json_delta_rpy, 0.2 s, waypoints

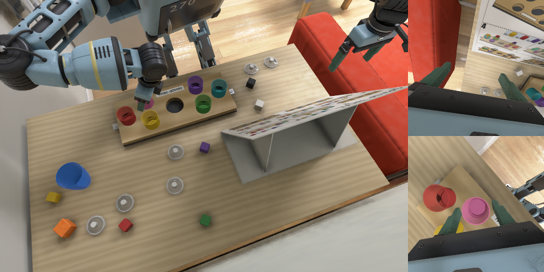R 289 -300 58, -22 -27 -94, -78 62 1, 70. L 561 276 193, 0 -1 -100, -15 -99 1, 110. Base. Camera 784 -329 732, -37 19 -91, 48 88 -1

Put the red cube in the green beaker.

{"right": {"position": {"x": 1.2, "y": -0.6, "z": 15.5}, "rotation": {"roll": -0.2, "pitch": -0.2, "yaw": 0.3}}, "left": {"position": {"x": -0.4, "y": 0.8, "z": 0.2}, "rotation": {"roll": 0.2, "pitch": 0.2, "yaw": 0.4}}, "base": {"forward": -0.3, "left": 0.0, "turn_left": 0.0}}
